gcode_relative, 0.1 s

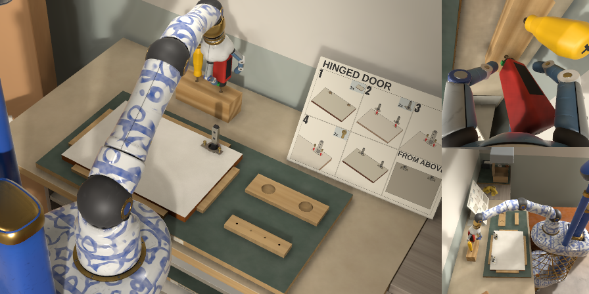R 716 237 148, 33 5 -94, 94 12 33, 67, tips 0 -41 146, 36 21 146, -36 20 146. Base. Camera -597 -817 1411, 57 46 -68, 65 -76 4

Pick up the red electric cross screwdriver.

G91 G1 X1.1 Y-0.2 Z-2.4
